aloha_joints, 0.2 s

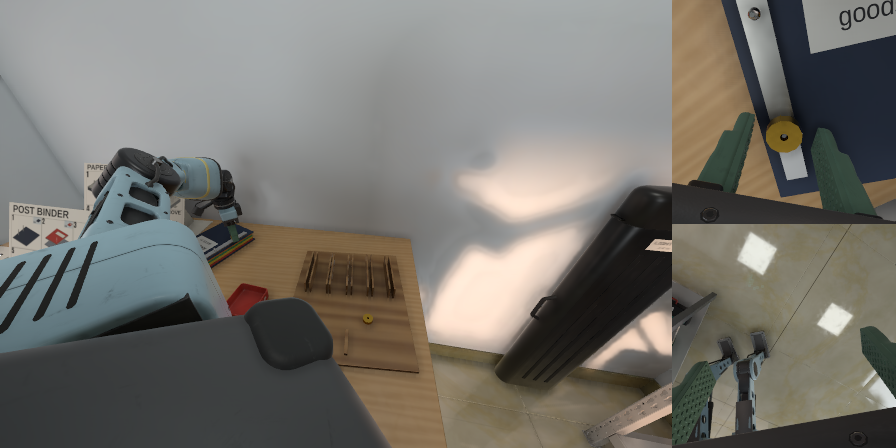R joints 0 131 32 99 125 -83 28, 471 -372 308, 0 0 -100, 0 -100 0, 110. L joints 28 100 -48 49 -49 65 -57, 226 835 61, 0 0 -100, 2 100 0, 44. Torso joints 409. Base. Head 56 33. Camera 163 74 535, 47 70 -54, 83 -56 0
[0.494, 1.748, -0.836, 0.847, -0.851, 1.141, -0.987, 0.40, 0.000, 2.284, 0.553, 1.734, 2.187, -1.452, 0.484, 1.00, 0.409, 0.000, 0.000, 0.000, 0.977, 0.571]

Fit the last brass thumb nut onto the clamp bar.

[0.534, 1.862, -0.915, 0.974, -0.780, 1.115, -0.974, 0.40, 0.000, 2.283, 0.552, 1.734, 2.187, -1.452, 0.483, 1.00, 0.409, 0.000, 0.000, 0.000, 0.976, 0.571]
